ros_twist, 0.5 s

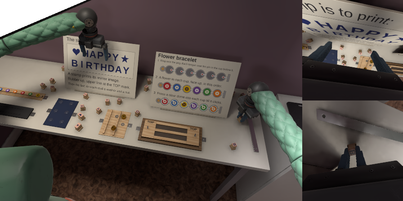R 771 -613 839, 0 0 -100, -83 -56 0, 17. L 827 184 1026, 0 0 -100, 0 -100 0, 110. Camera 58 -281 1724, 62 13 -78, 24 -97 3

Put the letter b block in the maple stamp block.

right_twist: {linear: {x: -0.042, y: 0.064, z: 0.091}, angular: {x: 0.00, y: 0.01, z: -0.10}}
right_gripper: {position: 0.000}
left_twist: {linear: {x: 0.000, y: 0.000, z: 0.000}, angular: {x: 0.00, y: 0.00, z: 0.00}}
left_gripper: {position: 0.110}
